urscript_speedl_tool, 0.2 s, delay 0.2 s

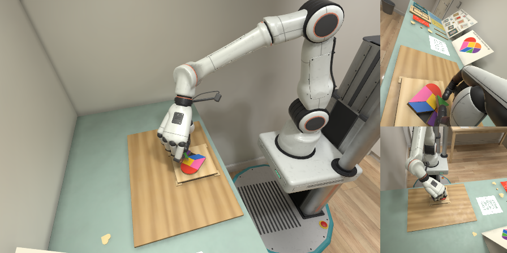R -46 597 513, -2 100 0, -32 -1 -95, 5, tips 24 47 155, 25 83 157, 9 64 89, -14 61 80, -31 59 73. Base. Camera 649, -2 66 75, 100 3 0

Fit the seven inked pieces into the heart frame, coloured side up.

speedl(in_tool([0.045, -0.047, 0.005, -0.01, 0.02, -0.91]), a=5)
rq_move(255)
set_thumb([0.000, 0.000, 0.000])
set_index([0.000, 0.000, 0.000])
set_middle([0.000, 0.000, 0.000])
set_ring([0.000, 0.000, 0.000])
set_little([0.000, 0.000, 0.000])
set_base([0.000, 0.000, 0.00])
